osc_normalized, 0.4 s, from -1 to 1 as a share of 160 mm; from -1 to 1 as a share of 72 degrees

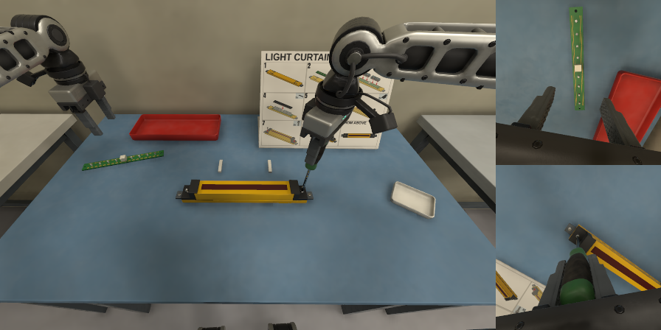R 406 -163 171, 0 0 -100, -72 70 0, 29. L 571 379 151, 0 0 -100, 100 -5 0, 63. Base. Head -2 49. Camera 118 -3 470, 66 -3 -75, -4 -100 0

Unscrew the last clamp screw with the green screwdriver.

[-0.012, -0.006, 0.001, 0.003, -0.002, 0.690, 0.65, 0.000, 0.000, 0.000, 0.000, 0.000, 0.000, -0.15, 0.000, 0.000, 0.000, 0.000, 0.000]
